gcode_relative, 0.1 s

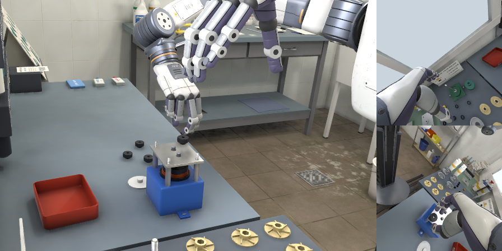R 484 -231 165, 0 -1 -100, -24 97 -1, 31, tips 15 24 125, 24 70 125, 6 70 125, -10 40 66, -22 39 59. L 571 116 391, 0 0 -100, -100 0 0, 96, tips 15 12 123, 21 -106 124, 4 -106 125, -13 -107 122, -28 -104 102. Base. Camera 819 528 505, -39 -84 -38, -92 39 6

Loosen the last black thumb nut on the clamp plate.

T1 G91 G1 X0.6 Y0.8 Z-0.2 A0.2 B0.0 C-0.6 S31.0
